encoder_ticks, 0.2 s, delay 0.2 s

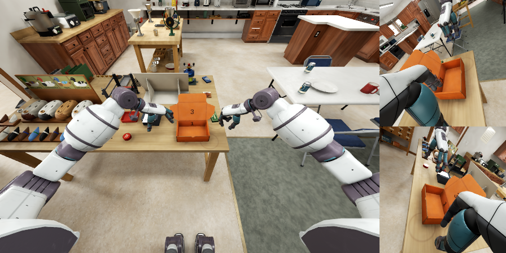R joints 39 50 -33 111 72 -70 -22, 597 -214 975, 0 -1 -100, 50 86 -1, 13, tips 22 35 153, 23 81 155, 9 54 93. L joints 39 44 -32 111 67 -74 -20, 604 168 977, 1 0 -100, -49 87 0, 119, tips 22 14 152, 29 -127 154, 6 -127 155. Torso joints 558. Base. Head 0 50. Camera 119 0 1534, 64 0 -77, 0 -100 0
2493,2620,1671,3309,2871,1251,1795,13,22,35,153,23,81,155,9,54,93,2496,2546,1681,3312,2810,1209,1818,119,22,14,152,29,-127,154,6,-127,155,558,0,0,2048,2047,2617

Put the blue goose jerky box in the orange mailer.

2493,2620,1671,3309,2871,1251,1795,51,21,7,156,25,112,157,6,73,133,2496,2546,1681,3312,2810,1209,1818,119,22,14,152,30,-130,154,5,-130,154,558,0,0,2048,2047,2616
